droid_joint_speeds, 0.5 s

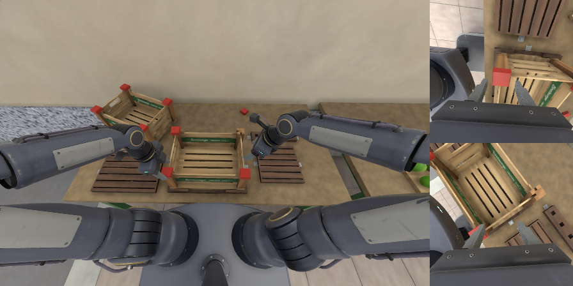R joints 59 11 74 127 -22 41 -33, 357 -140 228, 19 32 -93, 86 -51 0, 72. L joints 94 7 97 134 -20 49 -73, 286 201 194, 1 -20 -98, 100 1 0, 60. Torso joints 536. Base. Camera 42 0 748, 56 1 -83, 1 -100 0

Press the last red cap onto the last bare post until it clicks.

[-0.48, 0.47, -0.50, -0.48, -0.42, 0.04, 0.28, 0.34, 0.19, -0.14, 0.28, -0.18, 0.07, 0.11, 0.48, 0.45, -0.001, 0.000, 0.000, 0.000]
